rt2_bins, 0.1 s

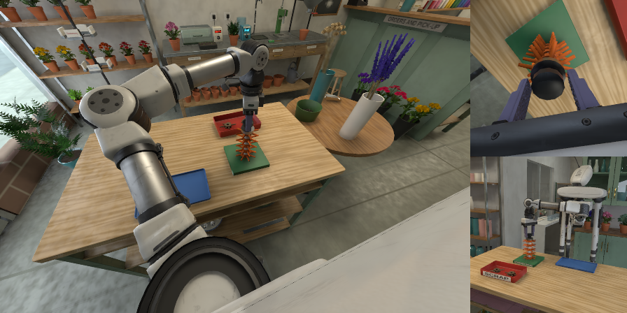R 683 -250 198, 0 1 -100, 92 -38 -1, 52. Base. Camera 243 -28 559, 62 -24 -75, -36 -93 0

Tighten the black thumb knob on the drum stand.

0 128 128 128 128 128 128 226 128 128 128
